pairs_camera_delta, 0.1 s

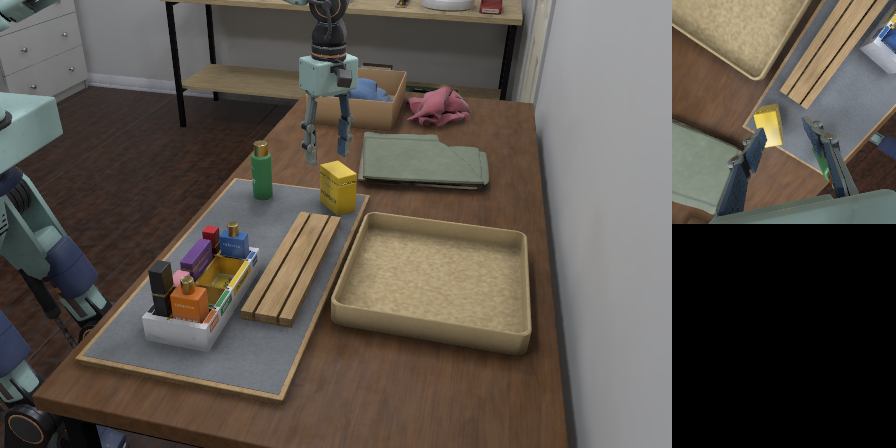R -17 -147 1202, -2 86 50, -81 28 -51, 65. Camera 1420, 2 -86 -51

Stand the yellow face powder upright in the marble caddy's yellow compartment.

position x=+17 y=-2 z=+26 rotation rx=+0.4 ry=+4.0 rz=+2.1
